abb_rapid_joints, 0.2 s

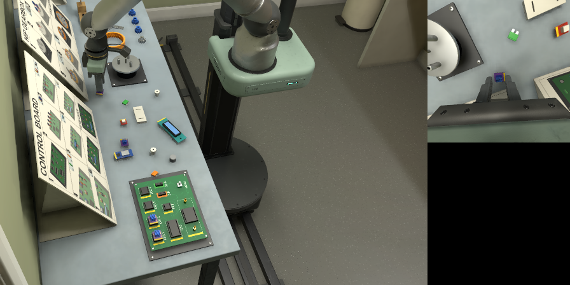R joints 72 41 -28 106 29 40 -10, 7 -504 43, 0 0 -100, 96 -29 0, 26. Torso joints 530. Base. Camera 1128 -618 1087, -59 29 -76, 31 94 11
MoveAbsJ [72.5,41.5,-27.9,106.2,29.3,39.7,-10.3], vmax, fine, tool0;
g_MoveTo 25.9;
Set_torso [530.2];
Set_base [0.0,0.0,0.0];

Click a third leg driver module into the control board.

MoveAbsJ [73.0,42.7,-27.3,105.6,29.8,39.1,-10.7], vmax, fine, tool0;
Set_base [-0.1,0.0,0.0];
